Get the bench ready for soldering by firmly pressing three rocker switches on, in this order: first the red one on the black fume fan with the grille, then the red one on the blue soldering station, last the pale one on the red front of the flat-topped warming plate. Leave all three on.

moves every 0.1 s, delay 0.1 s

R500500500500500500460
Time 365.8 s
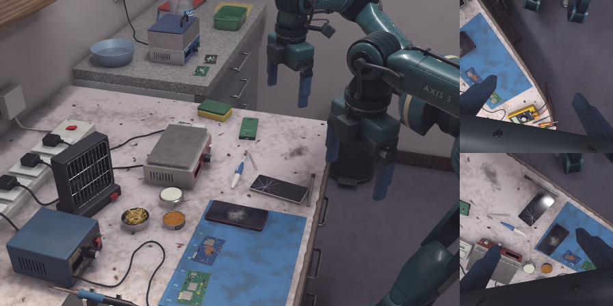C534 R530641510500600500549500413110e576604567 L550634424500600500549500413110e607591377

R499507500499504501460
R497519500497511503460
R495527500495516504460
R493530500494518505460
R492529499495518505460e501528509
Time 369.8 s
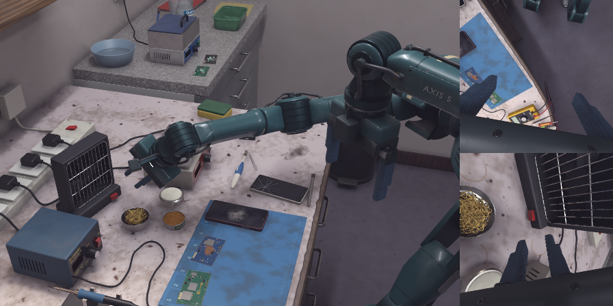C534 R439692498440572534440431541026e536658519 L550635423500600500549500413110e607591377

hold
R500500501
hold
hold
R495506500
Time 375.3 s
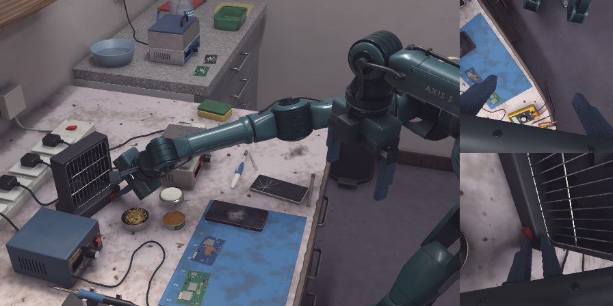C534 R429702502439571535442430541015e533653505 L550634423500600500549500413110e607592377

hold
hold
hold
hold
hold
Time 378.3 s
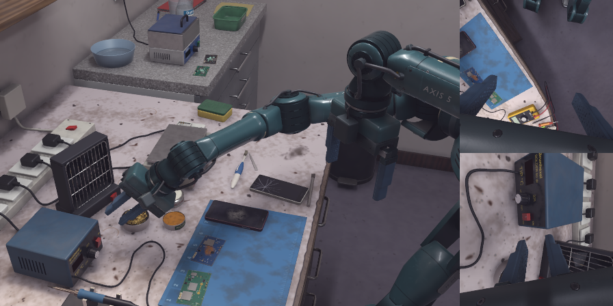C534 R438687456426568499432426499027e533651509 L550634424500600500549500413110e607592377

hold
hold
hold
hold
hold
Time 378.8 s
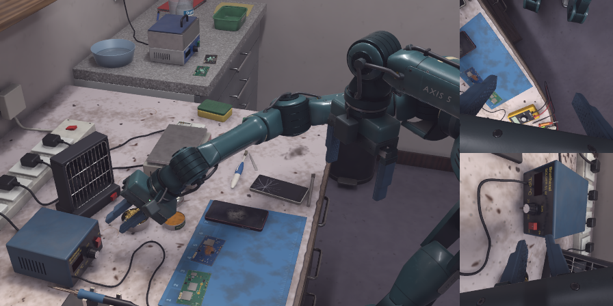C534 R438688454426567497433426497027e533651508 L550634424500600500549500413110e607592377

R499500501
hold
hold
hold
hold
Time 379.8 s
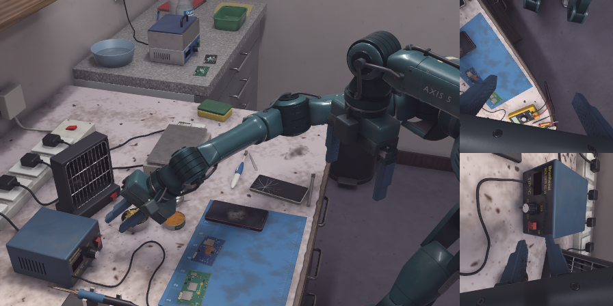C534 R438688454426567497433426497027e533651508 L550634424500600500549500413110e607592377

hold
hold
hold
hold
hold
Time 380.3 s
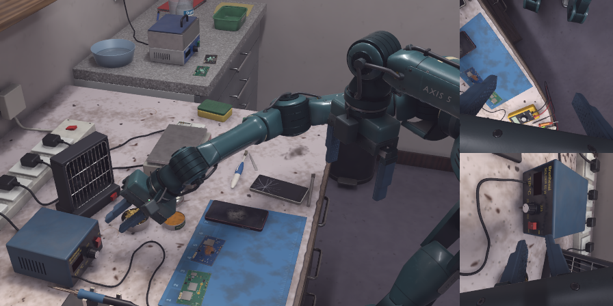C534 R438688454426567497433426497027e533651508 L550634424500600500549500413110e607592377

hold
hold
hold
hold
hold
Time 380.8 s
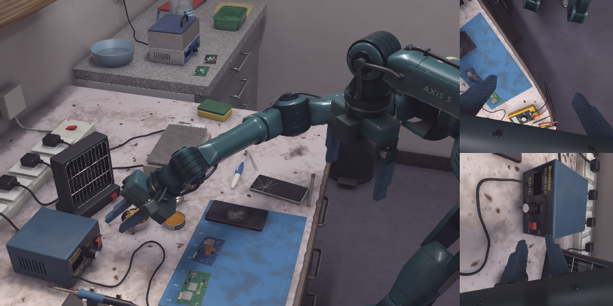C534 R438688454426567497433426497027e533651508 L550634424500600500549500413110e607592377

hold
hold
hold
hold
hold
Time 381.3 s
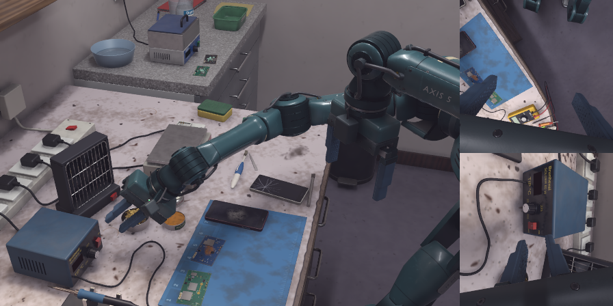C534 R438688454426567497433426497027e533651508 L550634424500600500549500413110e607592377

hold
hold
hold
hold
hold
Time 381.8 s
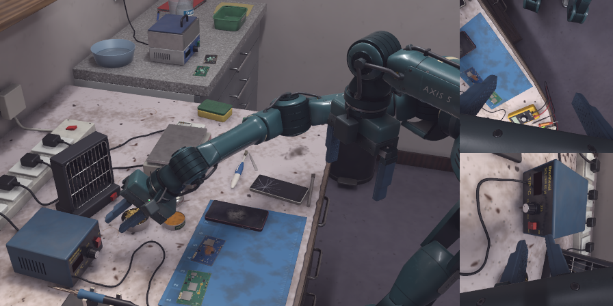C534 R438688454426567497433426497027e533651508 L550634424500600500549500413110e607592377

hold
hold
hold
hold
hold
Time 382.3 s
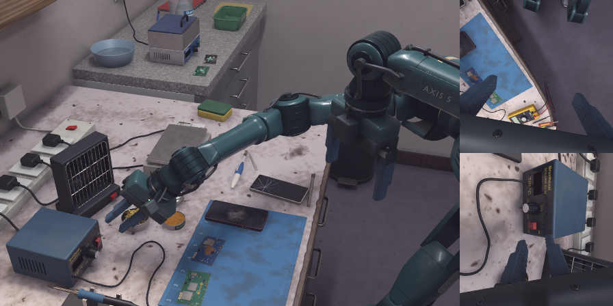C534 R438688454426567497433426497027e533651508 L550634424500600500549500413110e607592377

hold
hold
hold
hold
hold
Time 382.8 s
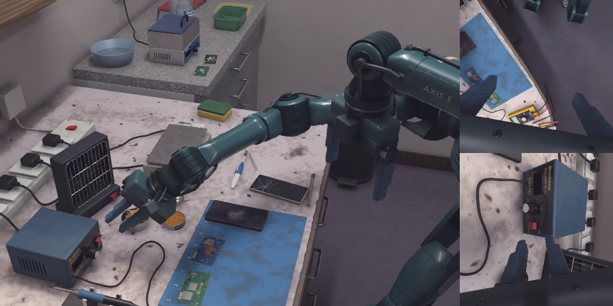C534 R438688454426567497433426497027e533651508 L550634424500600500549500413110e607592377

R498512488500500500473
R495523479
R492528483
R490523496
R490515503
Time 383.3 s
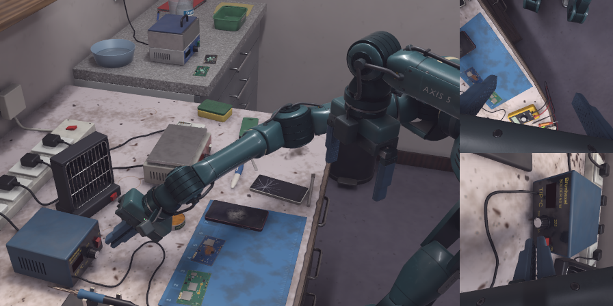C534 R435698449426567497433426497000e534654498 L550634424500600500549500413110e607592377

R491507503
R492500503
R493497502
R493496502
R494496502
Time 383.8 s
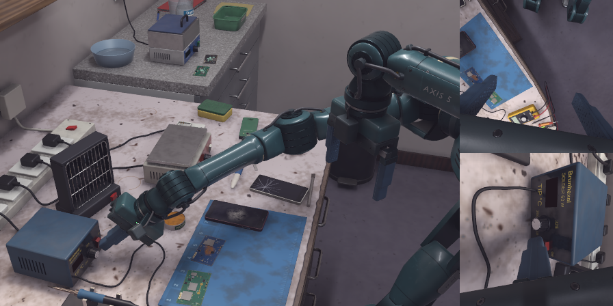C534 R431699450426567497433426497000e534653492 L550634424500600500549500413110e607592377

R495497501
hold
R497498501
hold
hold
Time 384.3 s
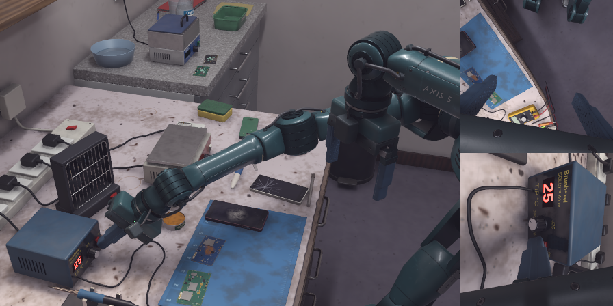C534 R430698450427568497432426497000e534653491 L550634424500600500549500413110e607592377

hold
hold
hold
hold
hold
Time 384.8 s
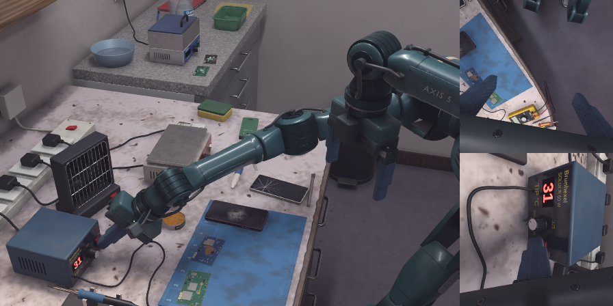C534 R430698450427568497432427497000e534653491 L550634424500600500549500413110e607592377

hold
hold
hold
hold
hold
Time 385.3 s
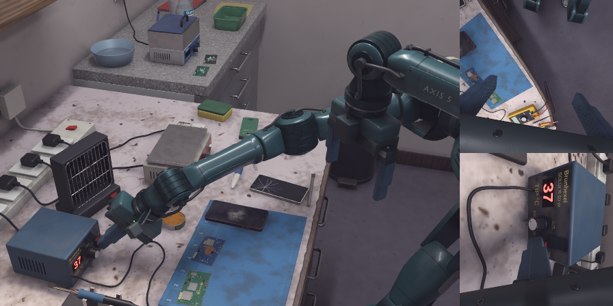C534 R430698450427568497432427497000e534653491 L550634424500600500549500413110e607592377

hold
hold
hold
hold
hold
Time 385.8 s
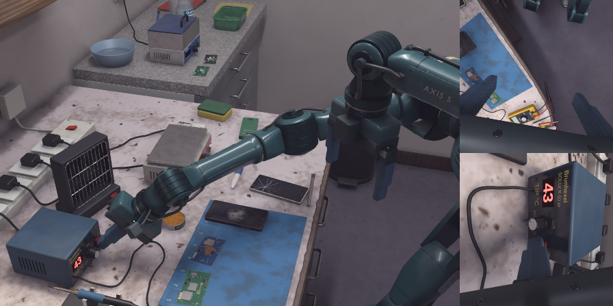C534 R430698450427568497432427497000e534653491 L550634424500600500549500413110e607592377

hold
hold
hold
hold
hold
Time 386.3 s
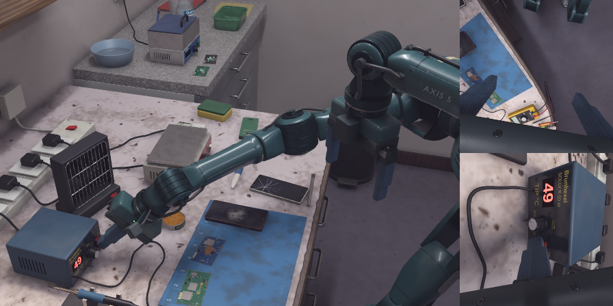C534 R430698450427568497432427497000e534653491 L550634424500600500549500413110e607592377

hold
R506490498
R516482499
R525481513499501500500
R530485528499502499500
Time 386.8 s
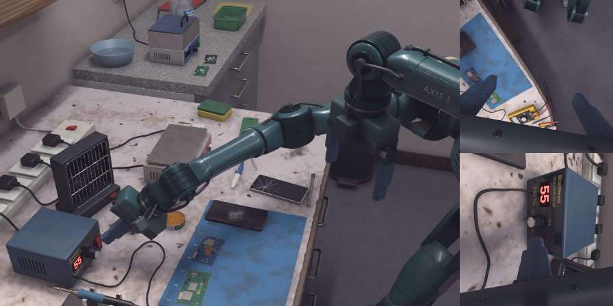C534 R436693451426567497433426498000e533653503 L550634423500600500549500413110e607592377

R532488540500503499500
R534489545500504498500
R535489548500504497500
R534488549500504498500
R534490548500504498500
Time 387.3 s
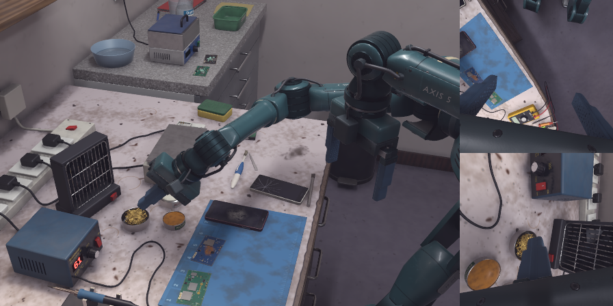C534 R454687474428569501431428502000e539651534 L550634424500600500549500413110e607592377

R535490548500504497500
R534491549500504497500e527484547
R533493550500504497500e529482543
R533496551500504497500
R532499551500504498500
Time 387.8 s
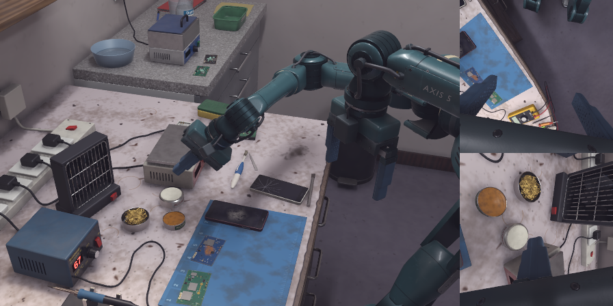C534 R471682500431572506428431507000e553643558 L550634424500600500549500413110e607591377

R531501551500504498500
R530503553500505497500
R528505553500504497500
R527507552500504498500
R526510552500504498500e542479519
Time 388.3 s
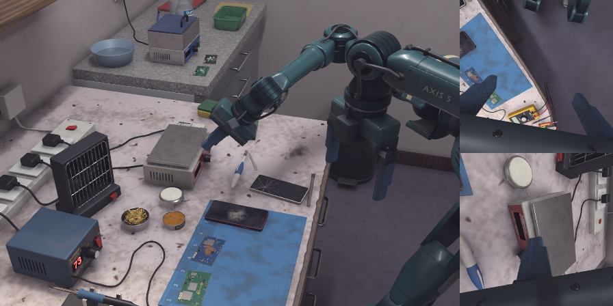C534 R486685527434575511426434513000e575632574 L550634424500600500549500413110e607591377

R524511550500504498500
R519511542500503498500
R514509532500502498500
R507506518
R503502506
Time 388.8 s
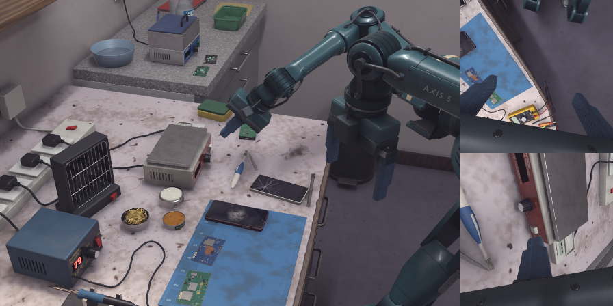C534 R495689546437577513425436517000e589624579 L550634424500600500549500413110e607591377

hold
hold
hold
hold
hold
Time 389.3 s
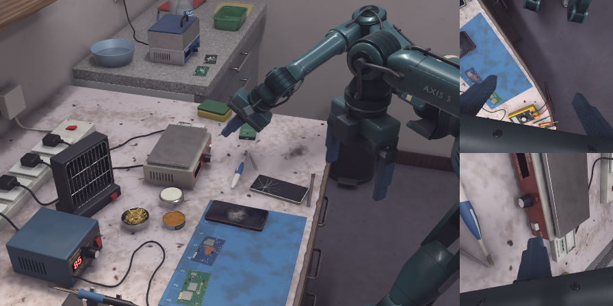C534 R495689546437577513425436517000e589624579 L550634424500600500549500413110e607591377

R499500499
hold
hold
hold
hold
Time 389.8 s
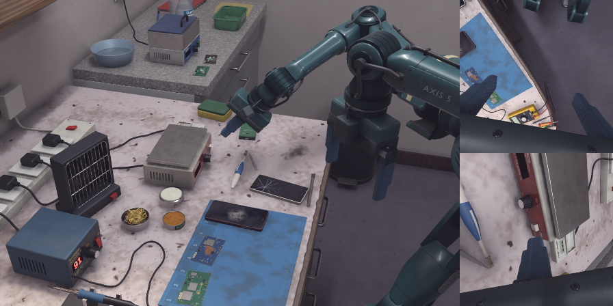C534 R495689546437577513425436517000e589624579 L550634424500600500549500413110e607591377

hold
hold
hold
hold
hold
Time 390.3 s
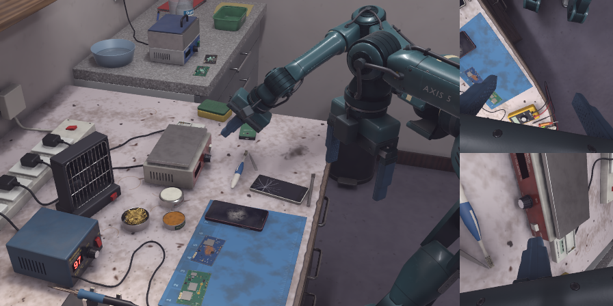C534 R495689546437577513425436517000e589624579 L550634424500600500549500413110e607591377

hold
hold
hold
hold
hold
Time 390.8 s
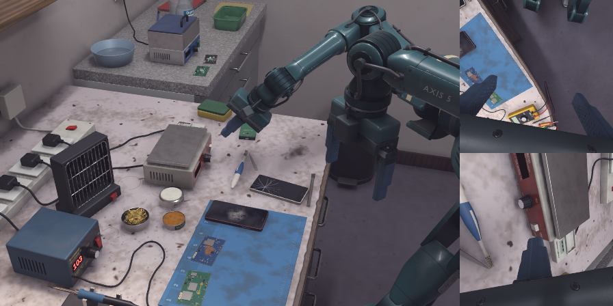C534 R495689546437577513425436517000e589624579 L550634424500600500549500413110e607591377

hold
hold
hold
hold
hold
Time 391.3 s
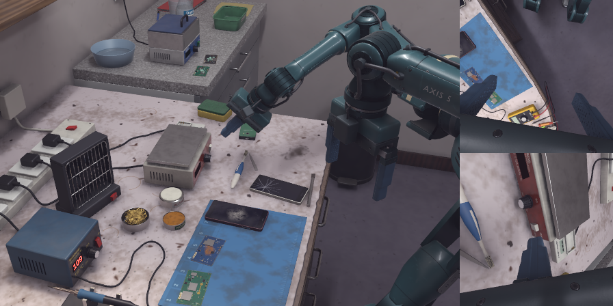C534 R495689546437577513425436517000e589624579 L550634424500600500549500413110e607591377

hold
hold
hold
hold
hold
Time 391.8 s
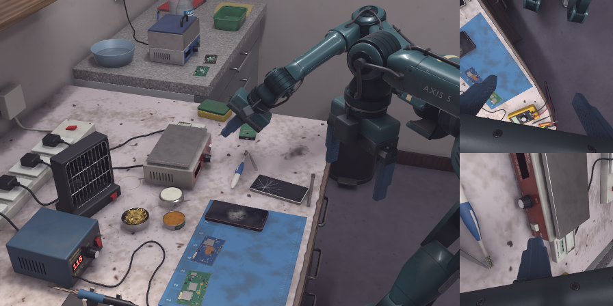C534 R495689546437577513425436517000e589624579 L550634424500600500549500413110e607591377

hold
hold
hold
hold
hold
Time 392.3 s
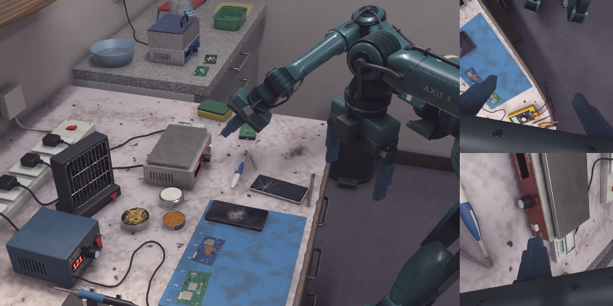C534 R495689546437577513425436517000e589624579 L550634424500600500549500413110e607591377

hold
hold
hold
hold
hold
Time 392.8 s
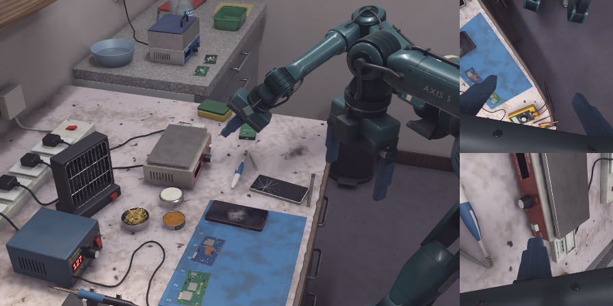C534 R495689546437577513425436517000e589624579 L550634424500600500549500413110e607591377

hold
hold
hold
hold
hold
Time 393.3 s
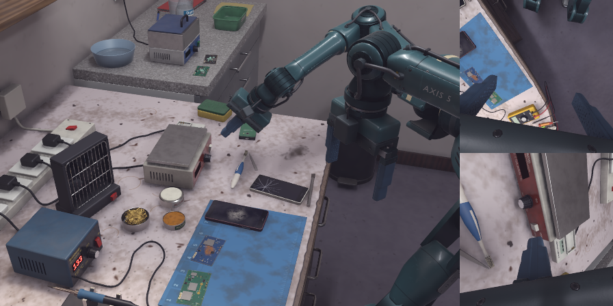C534 R495689546437577513425436517000e589624579 L550634424500600500549500413110e607591377

R498515499
R496529499501501500500
R492531501
R490524502
R490515503
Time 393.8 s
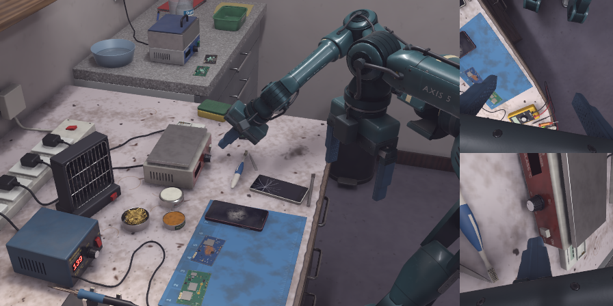C534 R492701546438577515425436517000e583627577 L550634424500600500549500413110e607591377

R491507502
R492500502
R492496502
R493495501
R493496501
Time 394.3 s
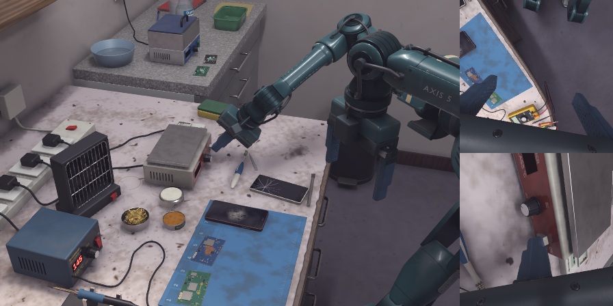C534 R488702547438577515425436517000e580629576 L550634424500600500549500413110e607591377

R493496501
hold
hold
hold
hold
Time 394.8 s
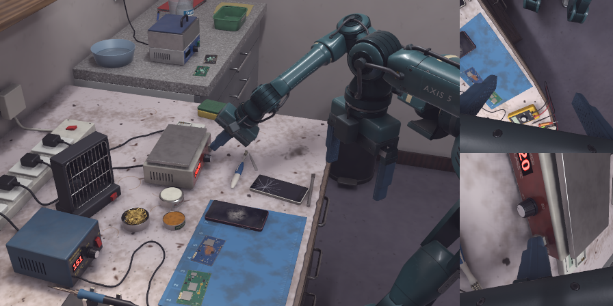C534 R487701548438577515425437517000e580629576 L550634424500600500549500413110e607591377

R505490498
R513481496
R522475495
R524474495
R516483496
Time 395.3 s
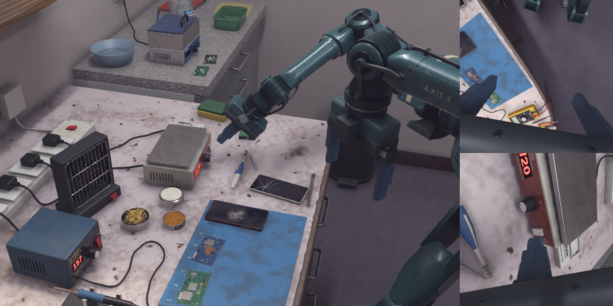C534 R495692546437577515425436517000e588624578 L550634424500600500549500413110e607591377

R506494498
hold
hold
hold
hold
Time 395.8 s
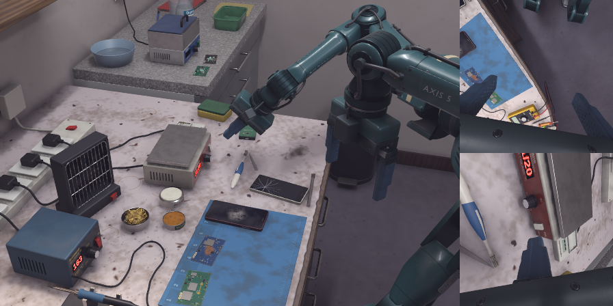C534 R496690545437577515425436517000e589624578 L550634424500600500549500413110e607591377

R506489498499500498540e509500503
R513477497499499497540
R518469496499499496540
R520468495499500495540
R520467495498500494540
